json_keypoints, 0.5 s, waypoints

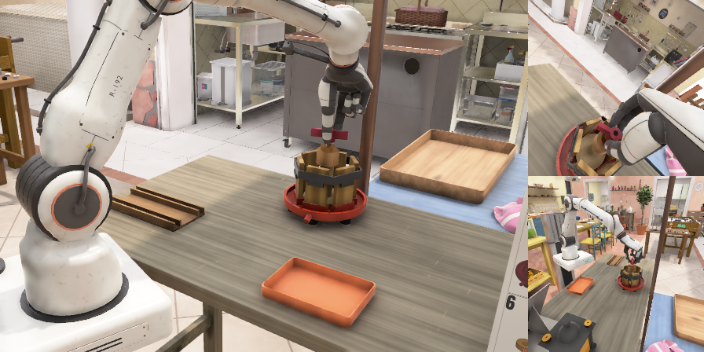R 722 110 207, -4 5 -100, 82 58 0, 23, tips 22 43 177, 34 87 177, 9 87 178, -14 61 79, -31 60 72. Base. Camera -151 -791 589, 56 74 -37, 80 -59 2
{"arm": {"points": [726.8, 103.2, 327.1, 704.6, 97.3, 207.4, 739.5, 121.9, 207.3], "thumb": [21.6, 42.9, 176.8], "index": [33.5, 86.8, 177.5], "middle": [8.9, 87.0, 177.9], "ring": [-14.0, 60.5, 79.5], "little": [-31.2, 59.8, 72.1]}, "base": [0.0, 0.0, 0.000]}

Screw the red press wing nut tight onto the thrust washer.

{"arm": {"points": [717.9, 145.7, 326.8, 696.9, 123.4, 206.6, 736.8, 171.9, 207.0], "thumb": [22.0, 31.7, 175.8], "index": [33.5, 100.7, 177.5], "middle": [8.9, 100.8, 177.9], "ring": [-14.0, 56.5, 83.5], "little": [-31.2, 58.8, 74.1]}, "base": [-0.3, -0.3, 0.000]}
